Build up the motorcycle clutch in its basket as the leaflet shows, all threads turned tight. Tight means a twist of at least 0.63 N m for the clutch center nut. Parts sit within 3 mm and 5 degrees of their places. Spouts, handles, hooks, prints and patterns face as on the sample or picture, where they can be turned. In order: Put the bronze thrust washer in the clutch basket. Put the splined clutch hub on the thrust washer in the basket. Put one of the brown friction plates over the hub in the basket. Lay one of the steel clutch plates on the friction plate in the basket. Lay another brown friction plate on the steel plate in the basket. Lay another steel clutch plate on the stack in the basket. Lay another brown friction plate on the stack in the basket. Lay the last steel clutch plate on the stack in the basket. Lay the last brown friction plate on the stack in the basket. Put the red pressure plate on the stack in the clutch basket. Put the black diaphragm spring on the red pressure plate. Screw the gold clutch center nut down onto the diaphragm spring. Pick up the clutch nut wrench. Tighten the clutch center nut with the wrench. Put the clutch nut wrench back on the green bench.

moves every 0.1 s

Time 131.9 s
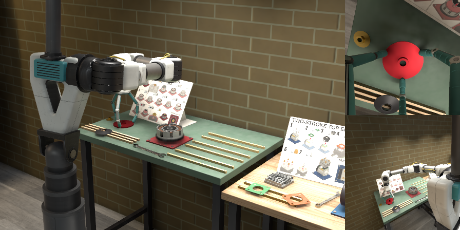C519 R441703822500600500572500431083t500454699i542525699m458524699e497622754

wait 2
R499500500
R499498500
R499496500
R499492499
R499487499
R499484499
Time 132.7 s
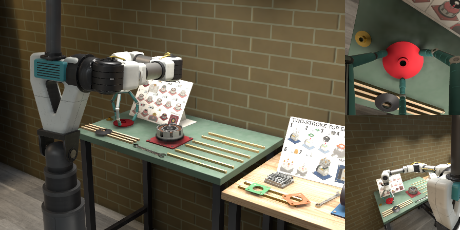C519 R441700822500600500572500431083t500454699i542525699m458524699e498621754

R499484500
R499487500
hold
hold
hold
hold
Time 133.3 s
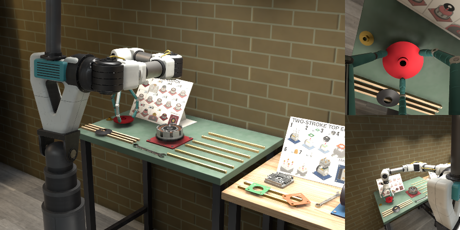C519 R442697822500600500572500431083t500454699i542525699m458524699e498619754

R500491497504500499500
R502481493509500498500
R510467484518501497500
R519457474524503496500
R533453461527505496500
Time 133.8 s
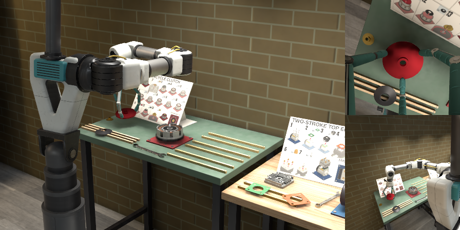C519 R446686818504598521571512431083t500454699i542525699m458524699e508613747

R543454451525506497500
R552466444518507499500e560482424
R557479440510507501500e553490419
R560490440504508502500e546497415
R561496441500508503500e539502410
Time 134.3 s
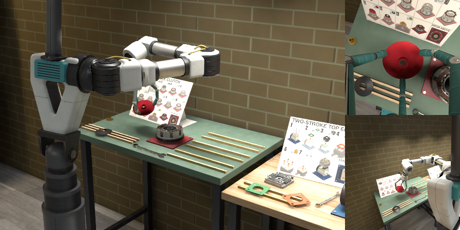C519 R470675796508591541564527428083t500455699i542525699m458525699e532606716

R560499442495508504500e529503414
R559503445489507505500e519503424
R553506453481507505500
R545508463475506506500
R532511475473505506500
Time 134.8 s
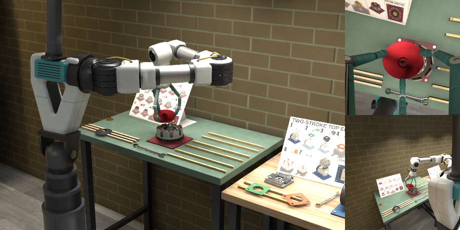C519 R492677776505597524555518418083t500455699i542525699m458525699e541607688

R521512485475503505500
R510511493482501503500
R503507497
R500504498496500500500
hold
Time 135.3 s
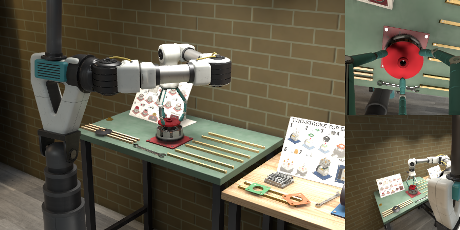C519 R497682770500600500552500415083t500455699i542525699m458525699e540608693

R499499499
hold
hold
R499501500
R499504501501500500500
R500508501
